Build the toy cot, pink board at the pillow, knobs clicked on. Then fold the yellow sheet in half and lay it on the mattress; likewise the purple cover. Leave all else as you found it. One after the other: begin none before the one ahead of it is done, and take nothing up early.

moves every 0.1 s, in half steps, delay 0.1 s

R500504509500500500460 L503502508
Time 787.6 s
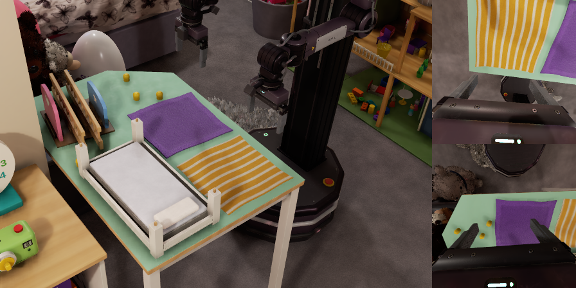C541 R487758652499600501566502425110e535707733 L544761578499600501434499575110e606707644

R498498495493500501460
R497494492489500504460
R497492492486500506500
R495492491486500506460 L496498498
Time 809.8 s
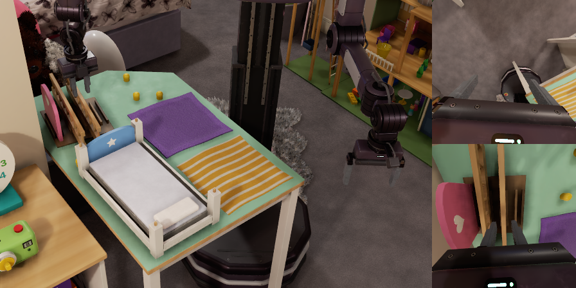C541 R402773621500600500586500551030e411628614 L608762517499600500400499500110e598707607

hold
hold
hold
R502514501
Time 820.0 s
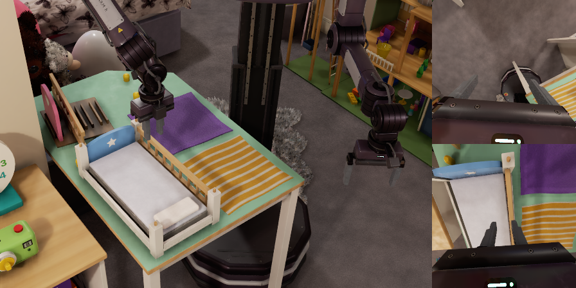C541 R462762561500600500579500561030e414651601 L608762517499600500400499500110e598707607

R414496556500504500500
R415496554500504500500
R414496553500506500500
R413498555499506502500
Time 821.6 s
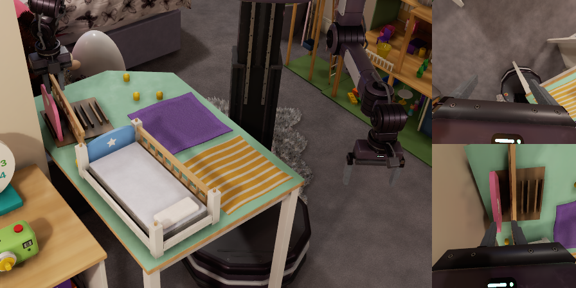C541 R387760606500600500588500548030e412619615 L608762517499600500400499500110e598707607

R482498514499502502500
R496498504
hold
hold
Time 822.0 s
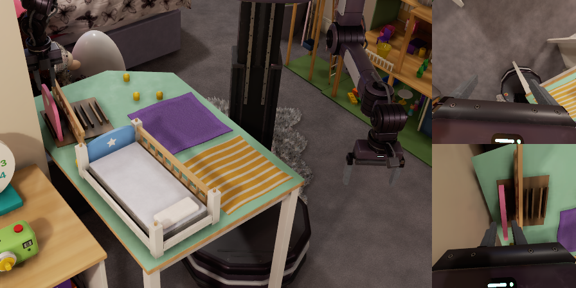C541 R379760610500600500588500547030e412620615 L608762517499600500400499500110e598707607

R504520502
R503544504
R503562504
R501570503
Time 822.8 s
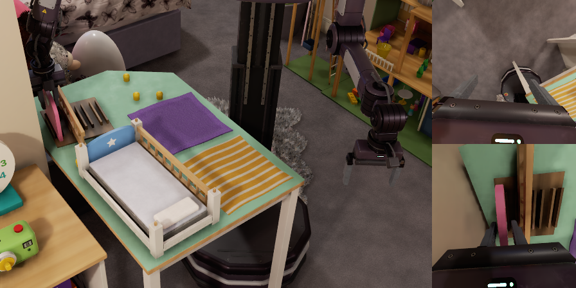C541 R379779611500600500588500547030e411638612 L608762517499600500400499500110e598707607

hold
R502498501500500500469
hold
hold
hold
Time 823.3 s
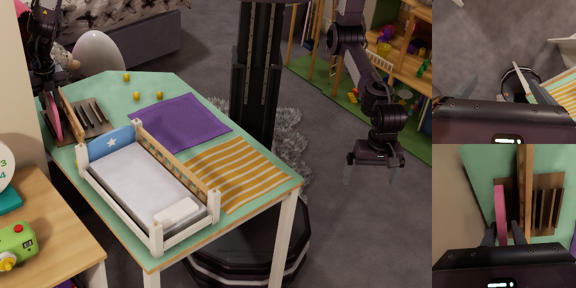C541 R379779611500600500588500547030e411639612 L608762517499600500400499500110e598707607

hold
hold
hold
hold
R504478502
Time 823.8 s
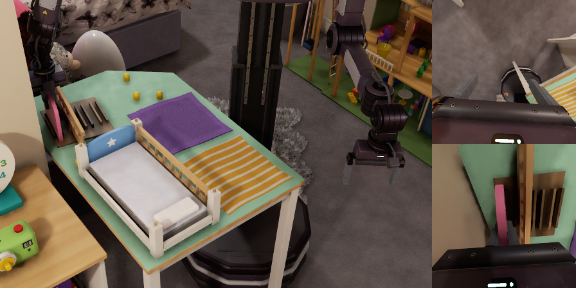C541 R379779611500600500588500547011e411639612 L608762517499600500400499500110e598707607

R505454498500498500500
R514428489500494500500
R528414476500488500500
R541414462501482498500
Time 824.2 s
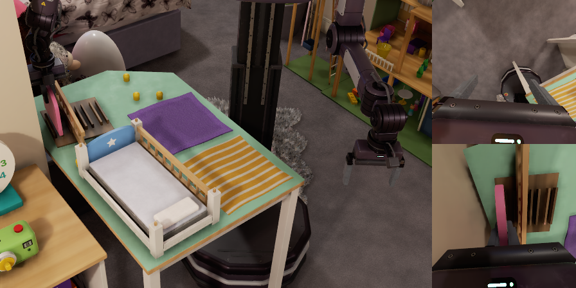C541 R381771609500600500587500549011e411630613 L608762517499600500400499500110e598707607

R553424450499476497500
R562440441499472497500
R566454439501470498500
R564468438501470498500
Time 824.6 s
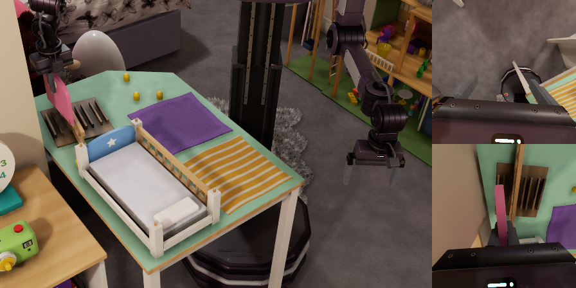C541 R391754599501600500578499563011e413614616 L608762517499600500400499500110e598707607

R560478441498472499500
R567482437498470499500
R574482432499468497500
R578486427499466497500
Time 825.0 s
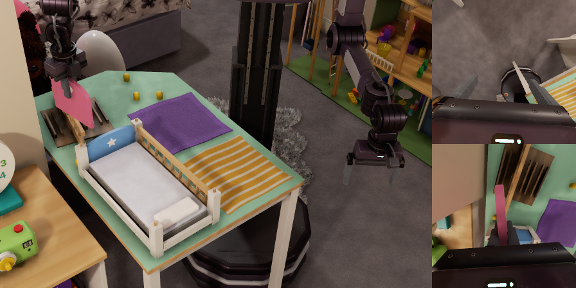C541 R405749584501600500561499579011e414611616 L608762517499600500400499500110e598707607

R576490426499466497500
R576490426501466498500
R576492426500466500500
R576494426498466499500
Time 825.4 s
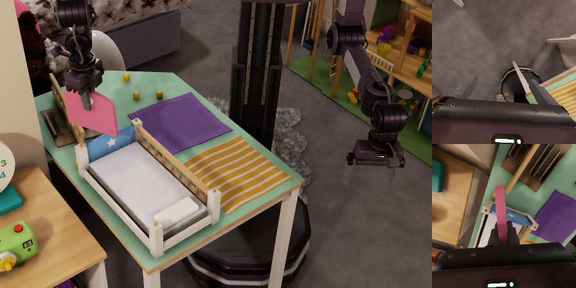C541 R420747570503600501541498591011e412618613 L608762517499600500400499500110e598707607

R577494429499466497500
R578496427499466497500
R576498426499466497500
R576498426498466499500e521598444
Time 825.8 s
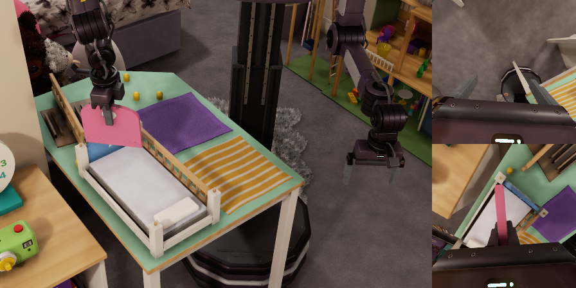C541 R439746551504600502512498599011e411636607 L608762517499600500400499500110e598707607

R577498429498464499500e531588433
R578500427500464500500e536572422
R577500429501466498500e542550411
R578498427499466497500e546528407
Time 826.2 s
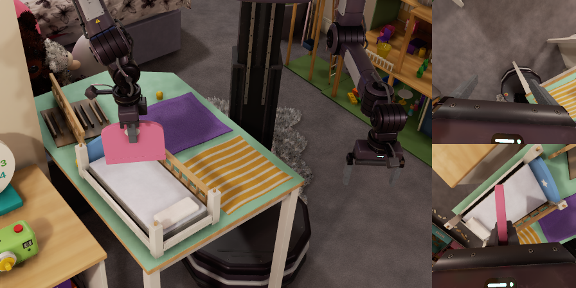C541 R456746535504600503485498599011e417656593 L608762517499600500400499500110e598707607

R578500427498466499500e549510406
R576500428498466499500e555498402
R576498428499466497500e560486405
R575498430499466497500e565478409
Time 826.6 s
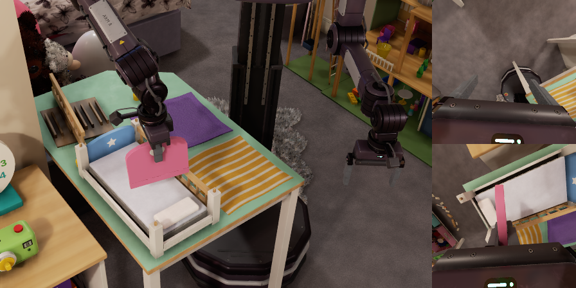C541 R473747518505600504459498591011e428659573 L608762517499600500400499500110e598707607

R568498435498470499500e568480420
R552496450497476501500e560490442
R536496467498484499500
R520498487498492499500
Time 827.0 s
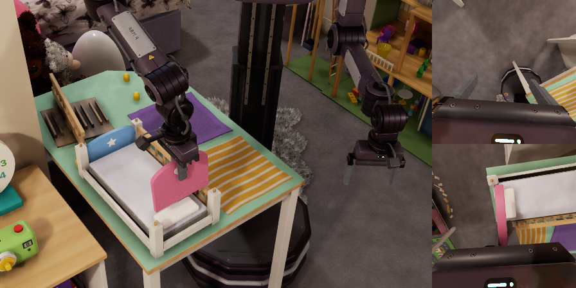C541 R487747503505600505439499579011e441655556 L608762517499600500400499500110e598707607

hold
hold
hold
R499510502
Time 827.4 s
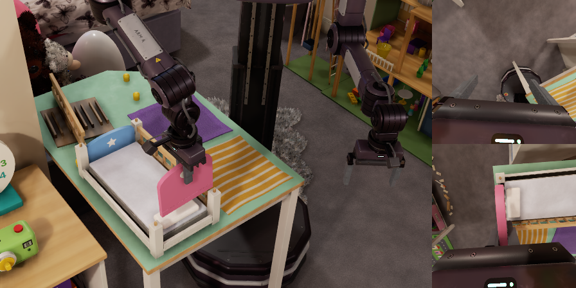C541 R489747502505600504436500577011e444655554 L608762517499600500400499500110e598707608

R497522501
R499524502
R498518504
R497510501500500500500
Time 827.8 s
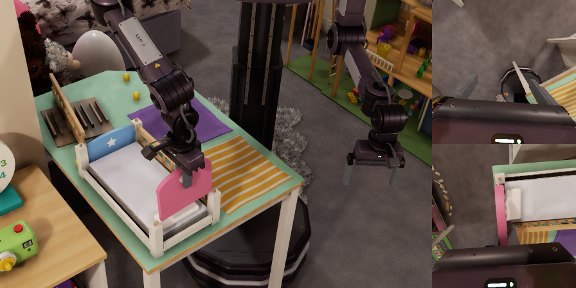C541 R489751501505600504436500577011e445657554 L608762517499600500400499500110e598707607

R496502500
R496498498
R498498499
R501500503498500504500
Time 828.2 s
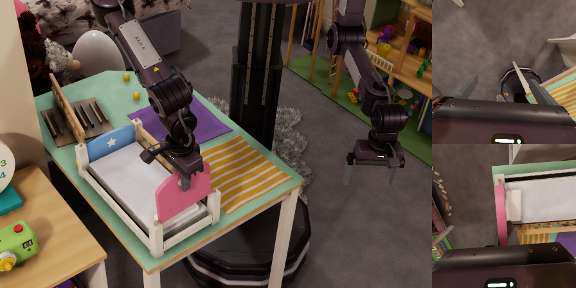C541 R488753501505600505436500577011e445657554 L608762517499600500400499500110e598707607

R504506504495500506500
R505510507494500508500
R505512507495500506500
R504520504496500503500
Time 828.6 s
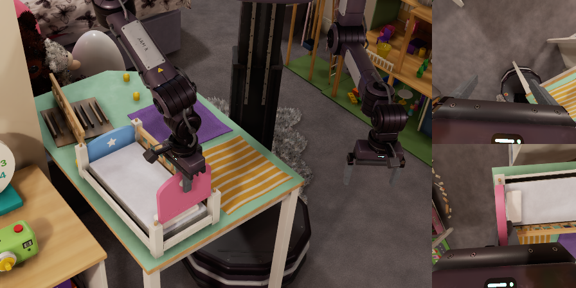C541 R489755501501600502436499577011e446658554 L608762517499600500400499500110e598707607

R502528505
R500540504
R501548503
R501550503
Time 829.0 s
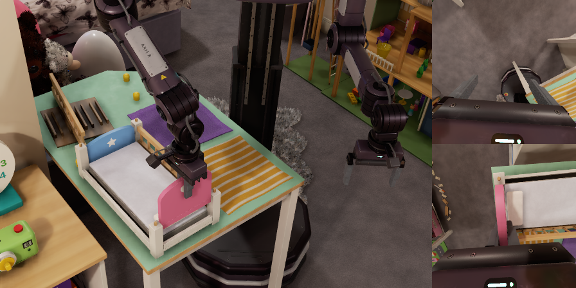C541 R489761502500600501436499577011e448661554 L608762517499600500400499500110e598707607

R501548503
R501542503
R501534503
R500528504
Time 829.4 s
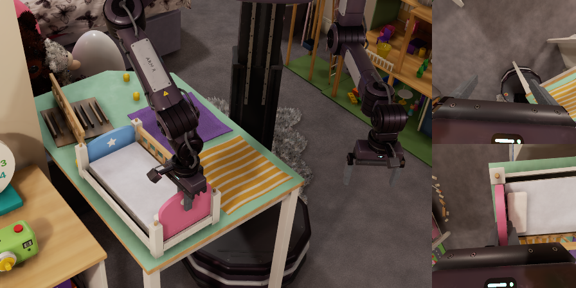C541 R489773502500600500436500577012e452666554 L608762517499600500400499500110e598707607

R501520503
hold
hold
hold
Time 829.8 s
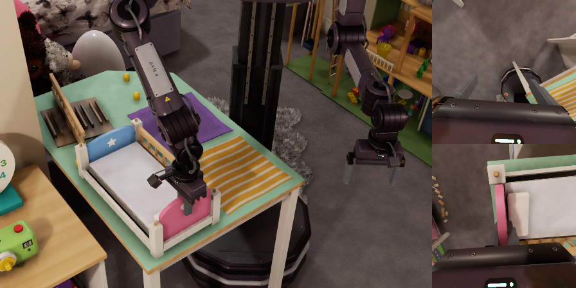C541 R489776502500600501436500577011e454667554 L608762517499600500400499500110e598707607

R499508502499500502518
R499504502
hold
hold
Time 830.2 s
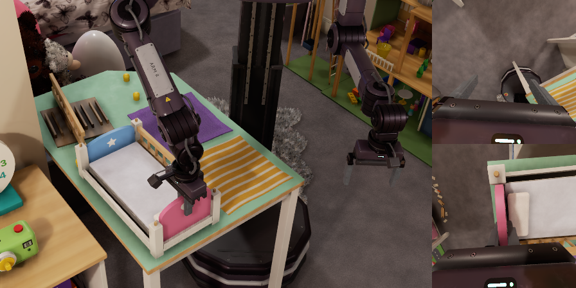C541 R489776502500600501436499577016e455668554 L608762517499600500400499500110e598707607

hold
hold
hold
hold
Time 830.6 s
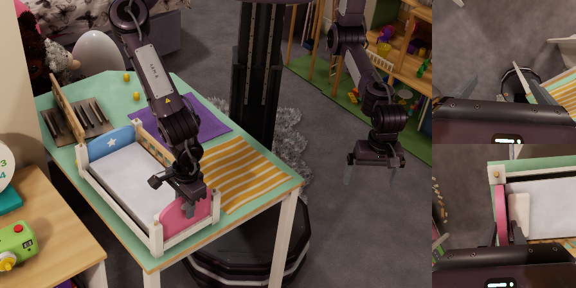C541 R489777502499600500436499577029e454668554 L608762517499600500400499500110e598707607

hold
hold
R501478503
R501454503
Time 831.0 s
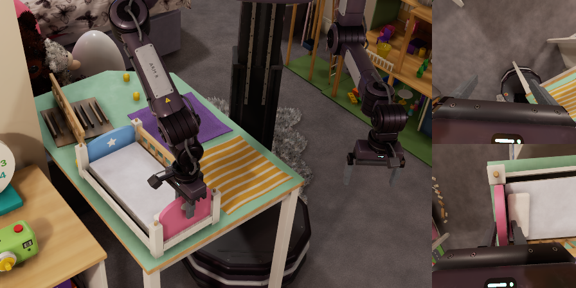C541 R489777502499600500436499577029e454668554 L608762517499600500400499500110e598707607

R501430503
R497418505
R489430513500504500500
R482452522501510498500
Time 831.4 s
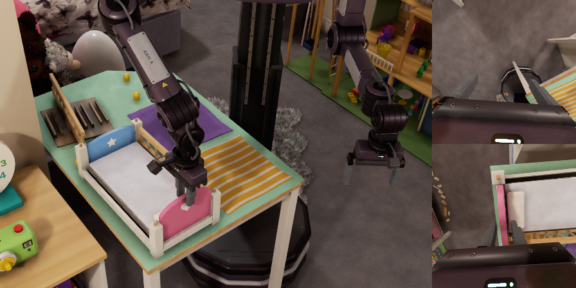C541 R489763502499600500436500577029e448662555 L608762517499600500400499500110e598707607

R475478532501514498500
R470498539500516500500
R457508555502522501500e459494533
R444510568500528500500
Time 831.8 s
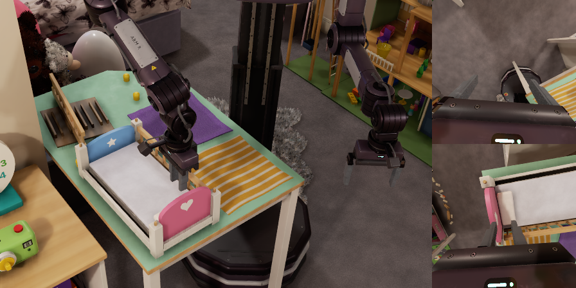C541 R484757508500600500444500583029e439660560 L608762517499600500400499500110e598707607

R435512577500534500500
R433510581500536500500
R433510581500534500500
R433510581500534500500
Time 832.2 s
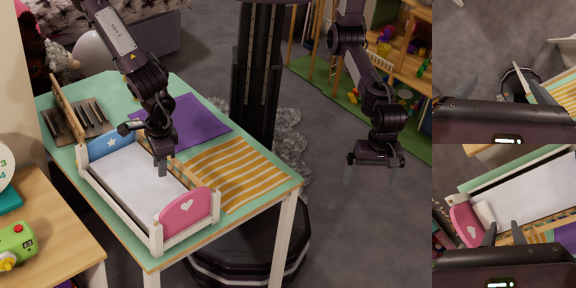C541 R470760524500600500466500594029e426657574 L608762517499600500400499500110e598707607

R433510581500536500500
R433510581500536500500
R435510582500534500500
R435510582500534500500
